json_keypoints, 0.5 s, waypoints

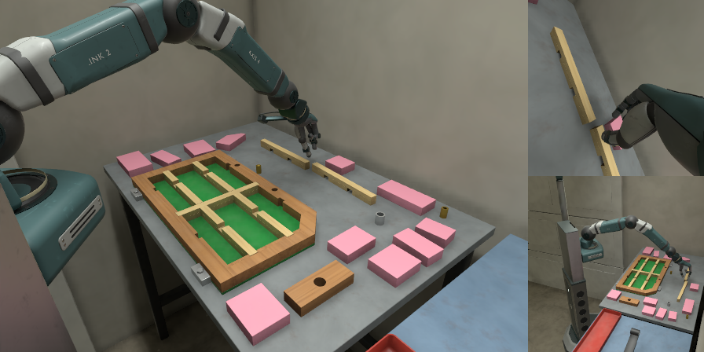R 646 -458 74, -3 -22 -98, 91 -40 7, 18, tips 15 24 124, 15 70 125, 7 44 74. Base. Camera -344 -415 524, 87 9 -48, 8 -100 -5
{"arm": {"points": [649.0, -431.9, 191.0, 628.6, -450.5, 72.7, 663.2, -465.8, 75.2], "thumb": [14.8, 23.7, 124.3], "index": [15.4, 69.5, 125.1], "middle": [6.6, 43.7, 74.0]}, "base": [0.0, 0.0, 0.000]}

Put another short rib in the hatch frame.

{"arm": {"points": [718.2, -395.4, 176.1, 728.4, -363.3, 59.3, 753.7, -391.8, 59.9], "thumb": [15.0, 23.6, 124.2], "index": [15.4, 69.7, 125.0], "middle": [6.6, 43.6, 73.7]}}
